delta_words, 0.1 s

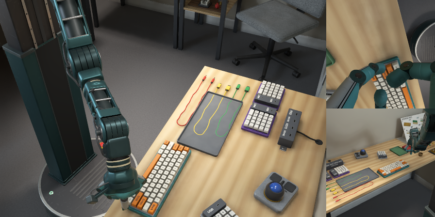R -109 871 530, 0 100 0, -21 0 98, 9, tips 0 1 153, 16 9 114, -17 10 113. Base. Camera 1784, 0 69 73, 100 0 0

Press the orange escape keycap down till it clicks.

R right 22 away 31 tipnear 1 ccw 2 tipright 1 open 1t500500500i500501499m500500500 B500500500
